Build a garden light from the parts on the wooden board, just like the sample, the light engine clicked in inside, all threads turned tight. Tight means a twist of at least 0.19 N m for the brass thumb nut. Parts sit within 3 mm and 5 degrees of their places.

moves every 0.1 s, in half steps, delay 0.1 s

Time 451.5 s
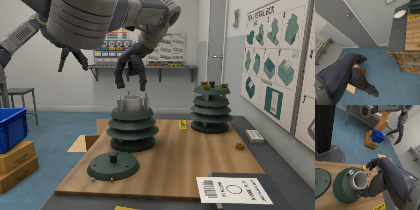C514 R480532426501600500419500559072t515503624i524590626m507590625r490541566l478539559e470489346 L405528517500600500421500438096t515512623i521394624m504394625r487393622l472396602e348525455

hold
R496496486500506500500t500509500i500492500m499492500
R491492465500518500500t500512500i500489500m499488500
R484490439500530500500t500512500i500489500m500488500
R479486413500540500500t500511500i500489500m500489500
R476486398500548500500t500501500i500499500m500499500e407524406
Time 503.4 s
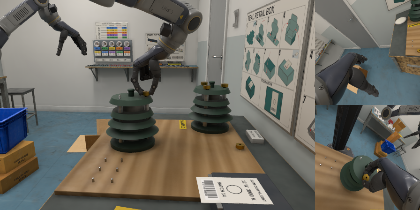C514 R492535423500600500409500542017t515531624i525562625m506564625r490540563l479540556e473472356 L405510517500600500421500438096t515512623i521394624m504394625r487393622l472396602e348508455

R497500499502610499500r500500497l500500498
R499500498499608498500
R499500498500608500500i499493498r500501497l500501498e418544449
R499500498500608500500
R497500499500606500500
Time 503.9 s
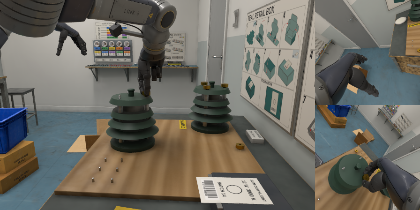C514 R492535423500600499490501600017t515531624i524562625m506564625r490540559l479540553e452485335 L405510517500600500421500438096t515512623i521394624m504394625r487393622l472396602e348507455

R497500499500604500500t501512497r499501498l500501499
R499500498499604498500
R499500498499604498500
R499498498499600498500r500502499l500501499
R499500498497596499500
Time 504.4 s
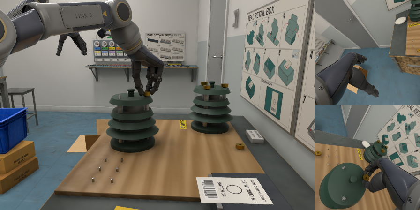C514 R491535423500600501578500562017t515531624i524562625m506564625r490542556l478541551e428501344 L405510517500600500421500438096t515512623i521394624m504394625r487393622l472396602e348507455

R499502496498596501500e524508554
R498502494498596501500
R499500496497596499500
R499500496497602499500e588474564
R498498497498594501500
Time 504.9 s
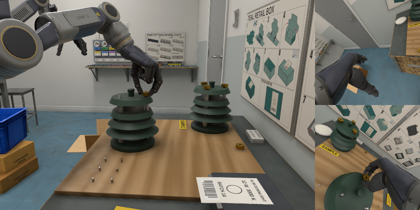C514 R492535424500600500597500476017t515531624i524562625m506564625r490543556l478542551e433504360 L405510518500600500421500438096t515512623i521394624m504394625r487393622l472396602e348508455

R496498498498554501500
R496498498500516500500
hold
hold
R498498497498498501500t500509498i499496499m500496499
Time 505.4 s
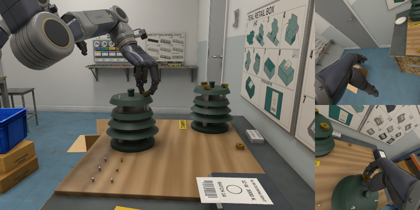C514 R492535424501600500577500437017t515531624i524562625m506564625r490543556l478542551e442500369 L405510518500600500421500438096t515512623i521394624m504394625r487393622l472396602e348508455

R498498497498488501500t500502500i500499500m500499500
R498498497500454500500t500499500i500501500m500501500
R498496497501418502500t500498500i500502500m500502500e450520439
R497496495501402502500t499497500i500503500m500504500
R498496497500398500500m500503500e420518448
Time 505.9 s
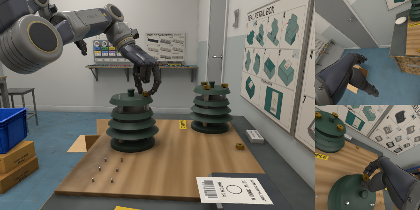C514 R492535423500600500594500465021t516528625i524564626m506565625r490543556l478542551e437503362 L405510518500600500421500438096t515512623i521394624m504394625r487393622l472396602e348508455

R498496501502396499500i500502500m500501500e433508456
R498494504502396499500i500500499
R499494503502398499500e512482439
R500498500502398499500i500501500r500499502l500499501
R498500497502398499500r500498506l501497503
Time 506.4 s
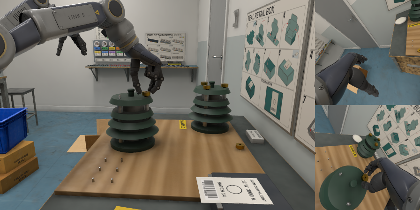C514 R491534423500600499582501557025t515526625i524566625m506567625r490543556l478542551e426503348 L404510518500600500421500438096t515512623i521394624m504394625r487393622l472396602e348507455

R498500497503398501500i499501500r500498504l501498506
R499498498503398501500m501501500r500497504l500499504
R502496499503400501500r500499505l500500502
R501496502503400501500l500500502
R499496503503400501500
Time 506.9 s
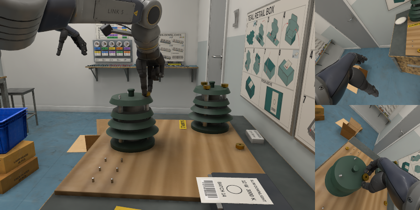C514 R492535423500600498501502600027t515526625i524568625m506568625r490539562l478540556e450487335 L405510517500600500421500438096t515512623i521394624m504394625r487393622l472396602e348507455

R498496501501400502500
R498496501501400502500r500500501l500500502
R498496501501400502500e568450582
R498498501500400500500
R498498501500400500500l501499501
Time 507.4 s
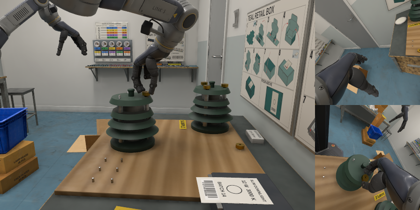C514 R492534423500600499418500558027t515526625i523568625m507568625r490540566l478540559e470474351 L405510517500600500421500438096t515512623i521394624m504394625r487393622l472396602e348508455

R497498499500400500500e533458593
R497498499500400500500
R497500499500408500500
R497500499500444500500
R499498498499480498500
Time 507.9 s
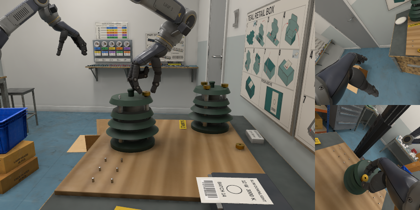C514 R492534423500600500405500469026t515526625i523568625m507568625r490540566l479539560e477464374 L405510518500600500421500438096t515512623i521394624m504394625r487393622l472396602e348508455

hold
hold
R499504498t500506499i500497500m500496500
R497508499500502500500i500496500
R497506499500510500500i500496500m500495500
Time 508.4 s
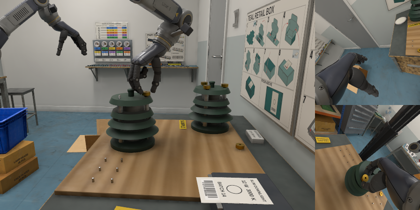C514 R492534423500600499408500460025t515527625i523567625m507567625r490540566l479539560e477464376 L405510517500600500421500438096t515512623i521394624m504394625r487393622l472396602e348508455

R496502498500524500500t499500500i500496500m500495500e498504487
R496500498502558499500t500501500i500501500m500499500
R498500497502592499500t501507498i500498499m500498498r500500499l500500499e489526428
R498500497502606499500t502513497i499497499m499496498r500500497l500500497
R498502501502608499500t502514496i499494499m498493497l501500497e466542405
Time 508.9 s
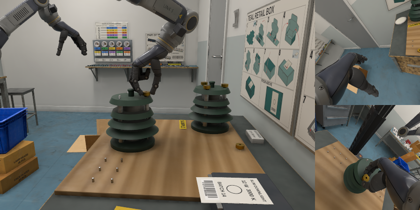C514 R492535423500600499400500502020t515529624i524564625m508565626r490540566l479539560e476467366 L405510517500600500421500438096t515512623i521394624m504394625r487393622l472396602e348508455

R498500501500610500500i499495499m499491497r500500497
R497500499500610500500t500512496i499494498m500490496r500500497l501501497
R497500499502608499500e427548419
R499500498501608497500t499510497i500495499m499491497r500500497l500500498
R499500498499610498500t499512497m499491497r500500497l500500498
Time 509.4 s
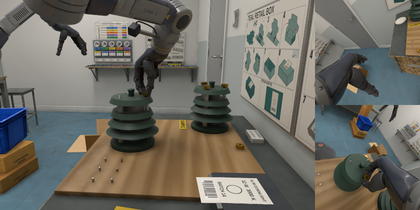C514 R492535423500600499451501587017t517532624i523562625m507565625r490540561l479540555e462480341 L405510517500600500421500438096t515512623i521394624m504394625r487393622l472396602e348508456

R499500498500608500500l500500498
R500500500500606500500t498511497i499495498r500501498l500501498
R500500500500604500500
R502500499501604497500
R501500497499604498500r499501499l500501499
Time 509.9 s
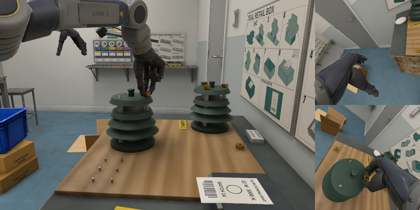C514 R491535423499600500548501588016t516532624i524562625m506565626r490540558l479540552e438495336 L405510517500600500421500438096t515512623i521394624m504394625r487393622l472396602e348508456

R502498496499600498500
R502498496497598499500e474524570
R501500494497596499500t499510497i499497499m500492497r500501499l500501499
R500502493497594499500t499511497i499496499m500491496e561492539
R500500493499596498500r500502499
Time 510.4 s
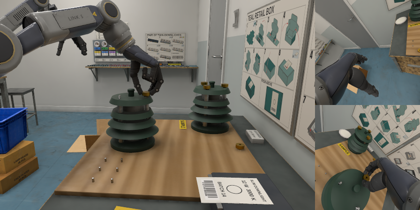C514 R491535424499600500599501512017t516532624i524562625m506565626r490541557l478542551e425505355 L405510518500600500421500438096t515512623i521394624m504394625r487393622l472396602e348507455

R501500494499602498500
R499498496497594499500t497512497i499495499
R497498495498554501500
R497498495
R496498493498502501500
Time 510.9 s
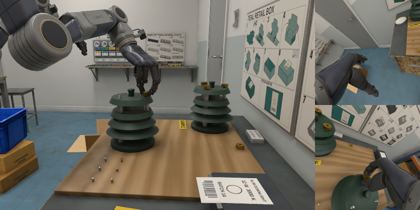C514 R492535424501600500578500437017t516531624i524562625m507565625r490543556l478542551e442501369 L405510518500600500421500438096t515512623i521394624m504394625r487393622l472396602e348508455

hold
hold
hold
R497498499501496502500t498507498i499497499m500494498
R496498498501488502500t500502500i500499500m500498500e504498488
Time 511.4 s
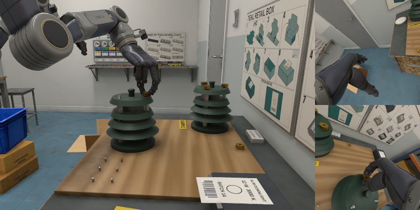C514 R492535423501600500577499436017t517532624i524562625m507565625r490543556l478542551e442501369 L405510517500600500421500438096t515512623i521394624m504394625r487393622l472396602e348508455

R496498498500454500500t500499500i500501500m500501500
R498496497498416501500t500497500i500502500m500502500
R496496498499400503500t499496500i500503500m500504500e430520438
R497496499500398500500i500503500m500503500
R498496501502396499500m500501500e432510459
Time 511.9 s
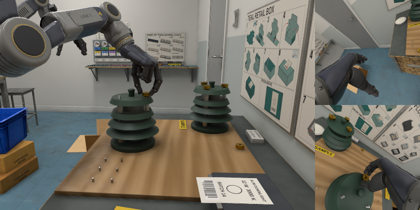C514 R491535423499600499599501483023t517528625i524566626m507568626r490543556l478542551e432504359 L405510517500600500421500438096t515512623i521394624m504394625r487393622l472396602e348508455

R499494503502396499500
R501494502502398499500t499499500m500499500r500498504l500498503e514482438
R502498499502398499500r500499504l500499503
R499500496502398499500r500498507l500499504
R499500496501398502500r500500504
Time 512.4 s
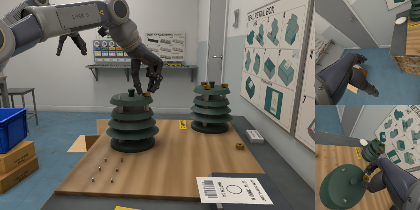C514 R491534423500600499570501571026t516527625i524568626m507568626r490542559l478541553e429501344 L405510518500600500421500438096t515512623i521394624m504394625r487393622l472396602e348508455

R499498496501398502500t499499500r500500504l501498504
R501496497503398501500r500500502
R500496500503398501500r500500502l501499503
R501496502503400501500
R501496502503400501500r500499501l500500502
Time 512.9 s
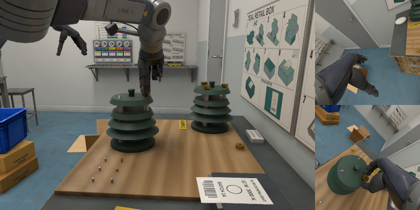C514 R492534423501600498481502598027t515526625i524568626m507568626r490541564l479539558e454485337 L405510517500600500421500438096t515512623i521394624m504394625r487393622l472396602e348508455

R498496501501400502500r500499501
R498496501501400502500e569448579
R500498500500400500500
R500498500500400500500
R497498499500400500500
